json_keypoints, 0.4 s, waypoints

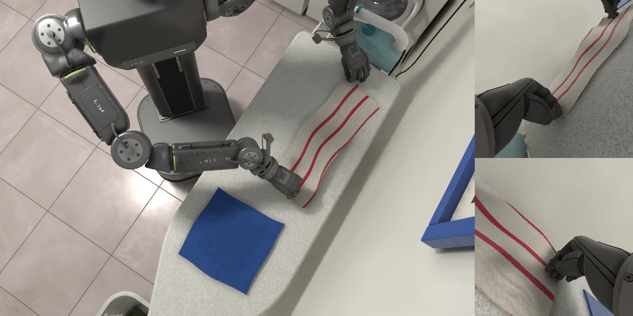R 535 254 894, 24 23 -94, 71 62 33, 0, tips 11 53 98, 18 36 103, 4 32 102, -11 38 103, -23 40 92. L 266 538 893, 34 6 -94, -93 -16 -34, 0, tips 15 -37 103, 17 -44 102, 4 -38 98, -11 -64 102, -24 -66 92. Camera 693 37 2003, -25 8 -96, 31 95 -1
{"right": {"points": [506.1, 226.8, 1006.8, 528.3, 247.9, 890.3, 542.4, 260.4, 897.0], "thumb": [10.7, 52.9, 98.2], "index": [17.6, 36.2, 103.2], "middle": [4.1, 32.1, 101.5], "ring": [-10.7, 38.2, 102.6], "little": [-23.1, 40.2, 91.9]}, "left": {"points": [225.6, 530.9, 1005.8, 256.8, 536.4, 889.6, 275.3, 539.6, 896.4], "thumb": [15.4, -36.6, 103.0], "index": [17.3, -44.2, 102.3], "middle": [4.1, -37.6, 97.5], "ring": [-10.8, -64.2, 102.4], "little": [-23.5, -66.4, 91.8]}}

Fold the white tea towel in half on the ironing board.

{"right": {"points": [506.0, 227.0, 1006.6, 528.2, 248.2, 890.2, 542.3, 260.7, 896.9], "thumb": [18.9, 79.3, 76.4], "index": [14.0, 15.0, 89.0], "middle": [5.1, 26.2, 97.7], "ring": [-10.7, 38.1, 102.6], "little": [-23.5, 40.7, 91.8]}, "left": {"points": [225.2, 531.4, 1004.8, 256.2, 536.9, 888.6, 274.7, 540.2, 895.4], "thumb": [15.7, -40.9, 101.5], "index": [17.0, -37.0, 98.9], "middle": [4.1, -37.4, 97.4], "little": [-23.5, -66.6, 91.8]}}
